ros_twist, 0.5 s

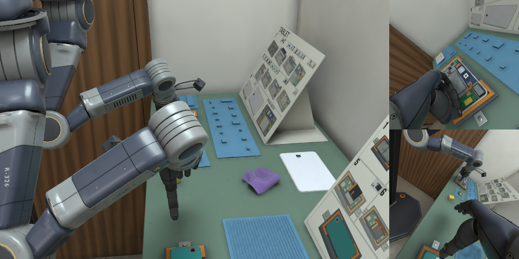R 318 -186 115, 0 9 -100, 3 100 9, 96, tips 15 -12 123, 21 106 124, 4 106 125, -13 107 122, -28 104 102. L 325 272 37, 1 3 -100, -10 -99 -3, 13, tips 17 -27 107, 17 -66 108, 6 -45 63, -10 -43 55, -22 -42 51. Base. Camera 324 -816 559, 5 90 -44, 100 -7 -3

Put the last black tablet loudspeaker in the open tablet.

right_twist: {linear: {x: 0.000, y: 0.000, z: 0.000}, angular: {x: 0.00, y: 0.00, z: 0.00}}
right_gripper: {position: 0.096}
right_thumb: {thumb_x: 0.000, thumb_y: 0.000, thumb_z: 0.000}
right_index: {index_x: 0.000, index_y: 0.000, index_z: 0.000}
right_middle: {middle_x: 0.000, middle_y: 0.000, middle_z: 0.000}
right_ring: {ring_x: 0.000, ring_y: 0.000, ring_z: 0.000}
right_little: {little_x: 0.000, little_y: 0.000, little_z: 0.000}
left_twist: {linear: {x: -0.027, y: -0.029, z: -0.033}, angular: {x: -0.01, y: 0.00, z: 0.20}}
left_gripper: {position: 0.000}
left_thumb: {thumb_x: 0.000, thumb_y: 0.000, thumb_z: 0.000}
left_index: {index_x: 0.000, index_y: 0.000, index_z: 0.000}
left_middle: {middle_x: 0.000, middle_y: 0.000, middle_z: 0.000}
left_ring: {ring_x: 0.000, ring_y: 0.000, ring_z: 0.000}
left_little: {little_x: 0.000, little_y: 0.000, little_z: 0.000}
cmd_vel: {linear: {x: 0.000, y: 0.000}, angular: {z: 0.000}}
